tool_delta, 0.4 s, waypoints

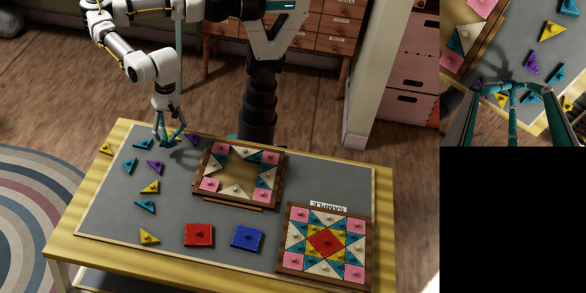R -115 1106 1180, 0 100 0, -99 0 10, 4, tips 0 -9 199, 6 5 200, -7 4 200. Base. Camera 1992, 3 69 72, 100 -5 0

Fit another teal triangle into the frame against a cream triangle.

R584361485500500466506t500515495i483488492m520488491 B500500500
